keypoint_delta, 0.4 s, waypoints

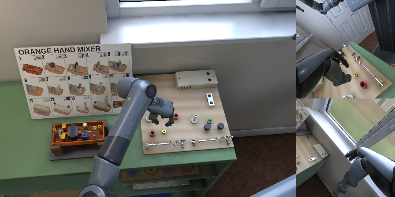R 522 606 579, 0 100 0, -40 0 92, 96, tips 17 -13 122, 29 106 123, 6 107 125, -18 107 121. L 85 906 471, 6 100 -1, -100 6 2, 11, tips 16 -27 123, 25 -65 125, 6 -44 75, -13 -40 67. Camera 1011, 3 84 53, 100 -4 0

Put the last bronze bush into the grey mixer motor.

R500500500501501500500501500t500500500i500500500 L517533507502500497493501495t500499500i500500500m500500500r500500500
